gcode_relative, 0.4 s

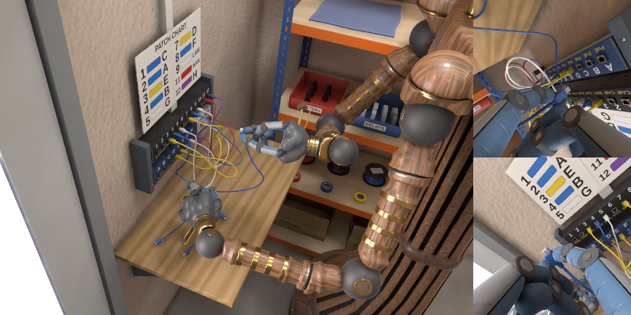R 536 249 454, 100 8 -4, -4 0 -100, 0, tips 0 21 147, 14 1 181, 0 -24 104, -14 1 181. L 686 303 216, 53 -82 -21, 80 57 -20, 0, tips 0 -33 116, 13 3 181, -1 8 149, -12 2 180. Base. Camera 266 1226 1254, 22 -72 -66, -94 -34 5

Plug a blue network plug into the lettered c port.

T2 G91 G1 X33.8 Y-14.7 Z1.0 A-1.2 B-10.1 C3.9 S0.0
